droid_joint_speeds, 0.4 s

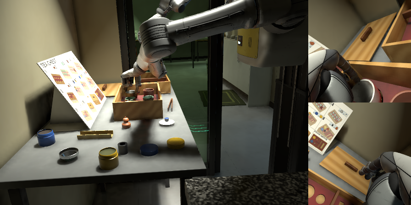R joints 12 133 -31 132 84 -21 48, 487 -492 284, 0 0 -100, 100 0 0, 104, tips 9 -10 133, 25 112 135, 7 113 135, -11 113 131. L joints 81 13 -98 90 25 -50 87, 605 -234 51, 14 -11 -98, -77 62 -17, 35, tips 13 -14 134, 16 -83 136, 7 -49 68, -11 -47 60. Torso joints 706. Base. Camera 489 986 372, 0 -95 -30, -100 1 -5

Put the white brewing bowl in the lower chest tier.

[0.00, 0.00, 0.00, 0.00, 0.00, 0.00, 0.00, 0.00, 0.000, 0.000, 0.000, 0.000, 0.000, 0.000, 0.000, 0.000, 0.000, 0.000, 0.000, 0.000, 0.00, 0.00, 0.00, -0.01, 0.00, 0.01, 0.00, 0.64, -0.003, 0.025, 0.002, 0.000, -0.023, 0.003, 0.000, 0.000, 0.000, 0.000, 0.000, 0.000, 0.000, 0.000, 0.000, 0.000]
